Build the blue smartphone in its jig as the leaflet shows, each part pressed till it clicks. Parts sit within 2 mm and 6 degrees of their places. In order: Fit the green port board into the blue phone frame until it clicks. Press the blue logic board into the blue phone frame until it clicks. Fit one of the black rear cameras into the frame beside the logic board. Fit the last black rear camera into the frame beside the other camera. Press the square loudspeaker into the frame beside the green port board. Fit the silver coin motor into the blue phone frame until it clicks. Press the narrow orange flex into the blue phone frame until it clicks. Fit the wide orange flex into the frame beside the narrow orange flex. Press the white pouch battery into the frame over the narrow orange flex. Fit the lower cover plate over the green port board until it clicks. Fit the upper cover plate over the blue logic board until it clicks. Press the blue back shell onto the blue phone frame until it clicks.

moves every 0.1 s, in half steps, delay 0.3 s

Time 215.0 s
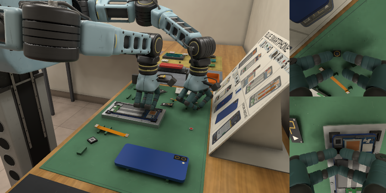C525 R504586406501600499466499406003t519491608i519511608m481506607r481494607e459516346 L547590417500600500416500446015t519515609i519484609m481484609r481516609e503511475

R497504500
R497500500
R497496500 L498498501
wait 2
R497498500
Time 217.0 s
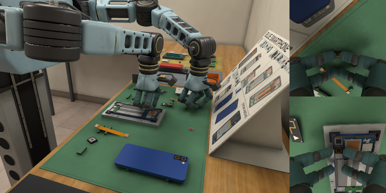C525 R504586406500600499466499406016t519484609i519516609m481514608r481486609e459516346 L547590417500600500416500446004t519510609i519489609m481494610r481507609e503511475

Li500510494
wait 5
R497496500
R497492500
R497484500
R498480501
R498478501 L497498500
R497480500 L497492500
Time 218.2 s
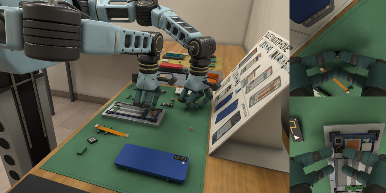C525 R504585406500600499466499406015t519484609i519516609m481515609r481485609e459515346 L547590417500600500416500446003t519509609i519490609m481494608r481506607e503511475

R497484500 L497486500
L498480501
L497476500
L497472500
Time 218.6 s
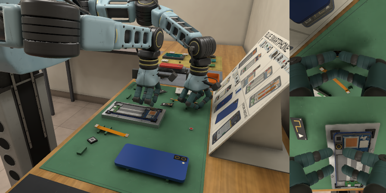C525 R504581406500600499466499406015t519484609i519516609m481515609r481485609e459514346 L547590417500600500416500446003t519509609i519490610m481494608r481506607e503511475

R499498498 L496474501
L497478502
L498484501
Li500510492
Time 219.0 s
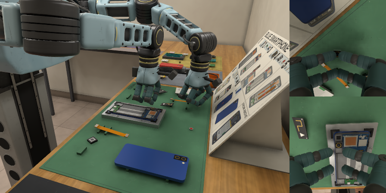C525 R504580406500600499466499406015t519484609i519516609m481515609r481485609e459513346 L547586417500600500416500446003t519509609i519490610m481494608r481506607e503509476

hold
L497498500
hold
hold
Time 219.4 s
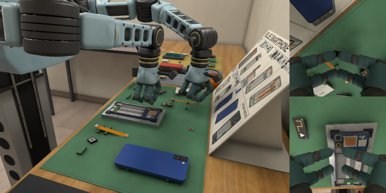C525 R505580406500600499466499406015t519484609i519516609m481515609r481485609e459513345 L547583417500600500416500446003t519509609i519490610m481494608r481506607e503508477

R490492493500506500500t500496499i500504500m500505500r500495500
R481484482500512500500 L496496501500502500500
R467478462500518500500t500497500 L489490498500514500500
R451478444500520500500 L475480494500528500500
R434482425501522502500e450478420 L455474486500546500500
R422486409501524502500e433480408 L432472479500558497500
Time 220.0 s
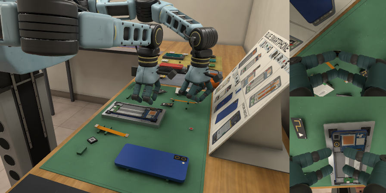C525 R503579404500600499463499407020t519482609i519518609m481518609r481482609e458512344 L547583417500600500416500446003t519509609i519490610m481494608r481506607e503508477

R416494401501524502500e421492404 L407476472500564497500t500495497i500511491
R412502399501524502500e409498408 L390482470500566500500
R412512399500524503500e402504416 L386494468501568502500e497486500
R414520402500524503500 L396504471501566502500e497492490
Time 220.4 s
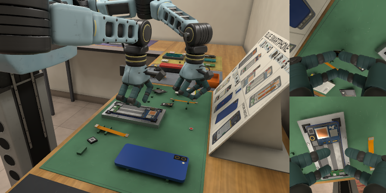C525 R493576392501600500451500413023t519481609i519520609m481519609r481480609e450509330 L540579415501600500405500468003t519509609i519490610m481494608r481506607e502504479

R426524415498524501500 L416514475501558502500
R438530431498524501500 L437522482500546500500
R457528452498520501500 L463524490500530500500
R472524469500516503500 L483524498
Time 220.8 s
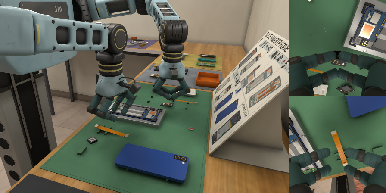C525 R478577374501600500438501421023t519481609i519520609m481520609r481480609e432509314 L521577409502600500400502509003t519509610i519490610m481494608r481506607e502501480

R486514485 L496520501
R494506495498504501500 L500514503
L500506503
hold
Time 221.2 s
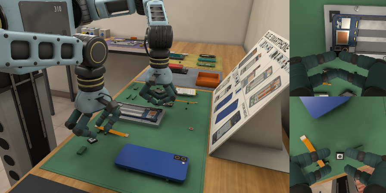C525 R470582364501600500430501429023t519481609i519520609m481520609r481480609e420512308 L513581406502600500405502530003t519509610i519490610m481494608r481506607e502502478

L498500501
hold
hold
hold
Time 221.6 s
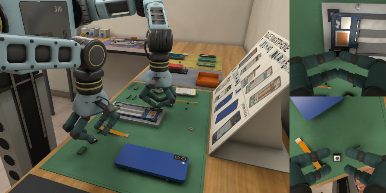C525 R469583363500600500427500431023t519481609i519520609m481520609r481480609e419512307 L513583407502600500405502531003t519509610i519490610m481494608r481506607e502503478

hold
R500500503 L500498503
R501500504
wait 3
R497510500 L498502504501502502500
R499520498 L498506504
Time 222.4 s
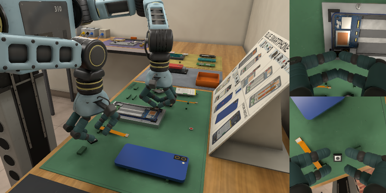C525 R469583363500600500427500431023t519481609i519520609m481520609r481480609e420512307 L513583407502600500405502531003t519509610i519490610m481494608r481506607e502503478

R499526498 L497510502501502502500
R498524501 L498510501
R498518501 L498508501
R500514503
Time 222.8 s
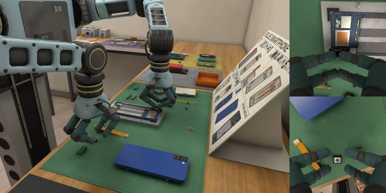C525 R469585363500600500427500431023t519481609i519520609m481520609r481480609e420513307 L513584407501600500405501531003t519509610i519490610m481494608r481506607e502503478

R500510503
R498508501
R498504501 L500502503
R498502501
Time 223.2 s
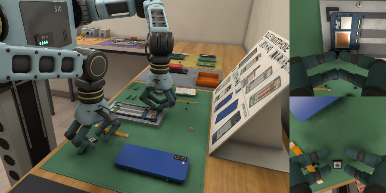C525 R469589363500600500427500431023t519481609i519520609m481520609r481480609e420514308 L513585407501600501405500532003t519509610i519490610m481494608r481506607e502504478

hold
hold
hold
L498506501
L497508502
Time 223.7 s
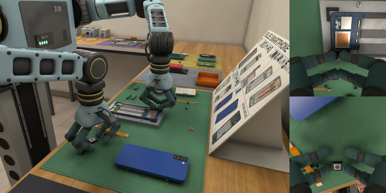C525 R469590363500600500427500431023t519481609i519520609m481520609r481480609e420515308 L513585407501600500405500532003t519509610i519490609m481494608r481506607e502504478

L497512502
L498516504
L500518503
L500520503
L500520503t500494497i500509495
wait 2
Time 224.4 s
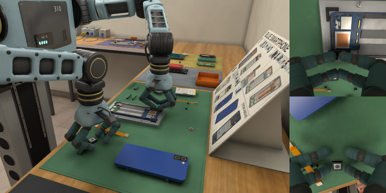C525 R469590363500600500427500431023t519481609i519520609m481520609r481480609e420515308 L513586407501600500405501532003t519509608i519490609m481494608r481506607e502504478

hold
L500512503
L500508503
L500502503
L500498503
hold
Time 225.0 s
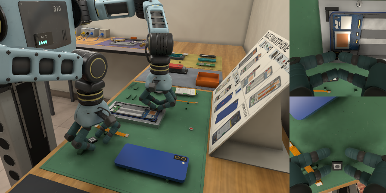C525 R469590363500600500427500431023t519481609i519520609m481520609r481480609e421515308 L513586407500600499405501532003t519509607i519489608m481494608r481506607e502505478

hold
hold
hold
Rt500505500i500495500m500495500r500505500 Lt500496498i500505497m500503498r500497498
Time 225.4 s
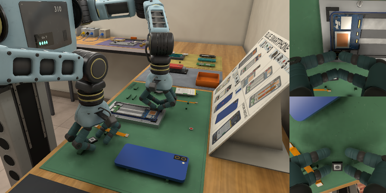C525 R469590363500600500427500431023t519481609i519520609m481520609r481480609e420515308 L513586407500600500405500532003t519509609i519490609m481494608r481506607e502504478

L498500501t500499500i500501500m500501500r500499500
Rt500505500i500495500r500505500 Lt500502500i500498500m500498500r500502500
Rt500505500i500495500m500495500r500505500 Lt500505500i500496500m500496500r500504500
Rt500505500i500495500m500495500r500505500 Lt500507500i500493500m500492500r500507500
Rt500505500i500495500m500495500r500505500 Lt500508501i500496500r500507501
Rt500505500i500495500m500500501r500503500
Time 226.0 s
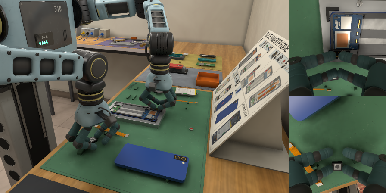C525 R469590363500600500427500431014t519485609i519515609m481515609r481484609e420515308 L513586407501600500405500532003t519509609i519489609m481493609r481507608e502504478

Rt500505500i500495500m500500499r500500499 Lt500506502
Rt500505500i500495500m500500499r500500499
Rt500500499i500500499m500498499r500502499 Lr500501500
Rt500500498i500499498m500496498r500504498 L497500502500502500500
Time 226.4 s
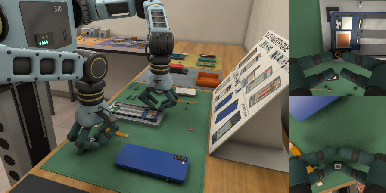C525 R469590363500600500427500431002t519491609i519510609m481513610r481487610e420515308 L513586407500600501405500532015t519515608i519484609m481486609r481513609e502504478

Lt500502502
Rt500502498i500496497m500494497r500506497 Lm500499500
Rt500504497i500494495m500491494r500509494 L500502503500500500500t500501502
Rt500503498i500495497m500492495r500508495
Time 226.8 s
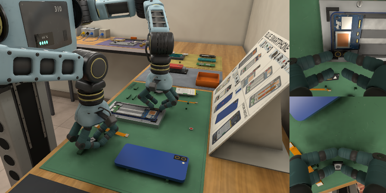C525 R469590363500600500427500431000t519493609i519508609m481513609r481487609e420515308 L513586407500600500405500532017t519517608i519484609m481485609r481515609e502504478

Rt500500501i500500501m500497498r500504498 Lt500501502
Ri500500501 Lt500500502
Rt500499500 L500502503
Rt500500499i500499499 L500500503t500500502
L500494503t500500502
Rt500502499m500496497r500505497 L500488503
Rt500501500m500496498r500504498 L498482501
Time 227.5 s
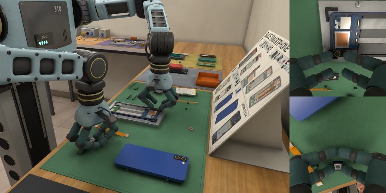C525 R469590363500600500427500431000t519493609i519507609m481513609r481487609e420515308 L513585407500600500405500532016t519517609i519484609m481484609r481515609e502504478

R498498501 L498478501t500499499
R498492501 L498478501
R498486501 L498482501t500499498
R498482501
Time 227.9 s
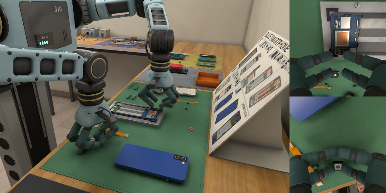C525 R469590363500600500427500431000t519494608i519507608m481513609r481487609e420515308 L513584407500600500405500532016t519517611i519484609m481484609r481515609e502503478

R498478501
R498474501
R500474503
R500476503
